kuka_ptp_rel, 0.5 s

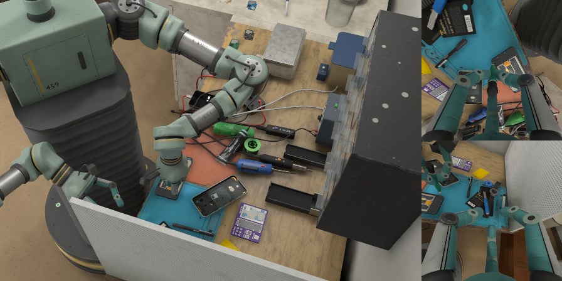R joints 78 31 -126 142 15 -94 -131, 411 -30 141, 71 50 -50, 49 -86 -15, 36, tips 0 -26 146, 23 13 147, -22 12 146. L joints 76 41 -94 123 106 -102 154, 393 162 96, 0 0 -100, -78 -63 0, 7, tips 0 14 146, 10 -5 147, -8 -3 146. Torso joints 376. Base. Camera 1015 -79 1259, -50 29 -82, 48 87 1

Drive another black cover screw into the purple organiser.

R: GRIP(35.7)
L: PTP_REL {A1 -3.23, A2 -0.31, A3 4.56, A4 0.47, A5 1.50, A6 -4.89, A7 -45.58}
L: GRIP(19.0)
L: SET_thumb({thumb_x 0.0, thumb_y -2.8, thumb_z -2.8})
L: SET_index({index_x -1.8, index_y 0.9, index_z -2.7})
L: SET_middle({middle_x 2.6, middle_y 0.0, middle_z -2.7})
